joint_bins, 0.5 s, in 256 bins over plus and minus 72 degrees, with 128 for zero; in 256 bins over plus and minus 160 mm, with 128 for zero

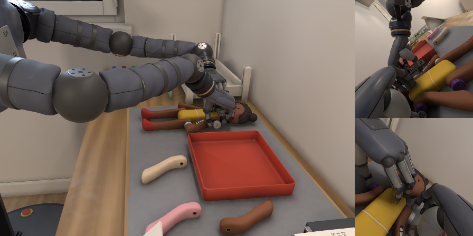R joints 81 12 -88 64 60 -52 45, 689 31 811, 1 11 -99, 95 31 4, 17, tips 15 24 124, 15 69 126, 6 44 74, -9 40 66, -22 39 60. L joints 68 26 -61 46 121 -68 -79, 674 115 819, 9 -39 -92, -13 91 -40, 57, tips 15 -11 124, 21 -83 125, 4 -83 125, -12 -83 122, -27 -85 109. Torso joints 569. Base. Camera 551 -733 1217, 2 89 -46, 100 -1 2

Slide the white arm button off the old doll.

128 128 128 127 128 128 127 46 128 128 128 128 128 128 128 128 128 128 128 128 128 128 128 128 128 128 128 128 128 128 141 128 128 128 128 128 128 129 128 129 128 129 127 128 128 128 128 128 128 128
